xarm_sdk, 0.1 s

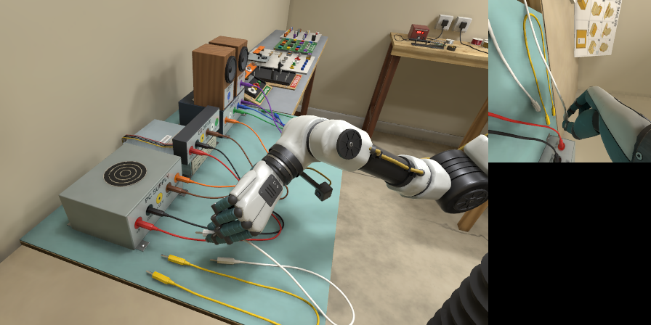R 652 -227 78, 74 -20 -64, 31 95 7, 0, tips 14 36 124, 16 57 126, 6 45 63, -10 43 56, -22 42 51. Base. Camera 700 103 464, -21 -78 -59, -97 22 6
arm.set_servo_cartesian([651.8, -227.2, 78.3, 174.0, 49.9, 157.4])
arm.set_gripper_position(0)
arm.move_thumb(13.5, 36.1, 124.5)
arm.move_index(15.9, 57.4, 125.8)
arm.move_middle(6.4, 44.6, 63.4)
arm.move_ring(-9.9, 43.1, 56.1)
arm.move_little(-21.9, 41.6, 51.1)
base.move(0.0, 0.0, 0.0)

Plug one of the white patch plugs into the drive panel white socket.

arm.set_servo_cartesian([624.1, -264.0, 82.4, 174.1, 45.3, 157.4])
arm.set_gripper_position(2)
arm.move_thumb(15.5, 50.1, 120.5)
arm.move_index(17.9, 44.4, 121.8)
arm.move_middle(6.4, 44.6, 63.3)
arm.move_ring(-10.7, 43.2, 56.2)
arm.move_little(-21.8, 41.5, 51.9)
base.move(0.0, 0.2, 0.0)
